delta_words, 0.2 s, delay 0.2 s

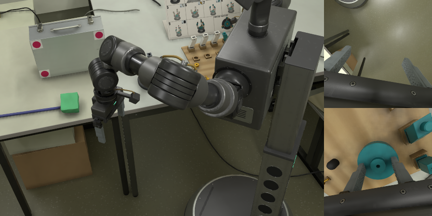R 405 1450 1885, 0 100 0, 2 0 100, 56. L -186 1011 921, 0 100 0, -42 0 -91, 110. Base. Camera 1494, -2 71 70, 100 3 0

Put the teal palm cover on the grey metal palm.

R right 0 close 43 L right 0 B500500500
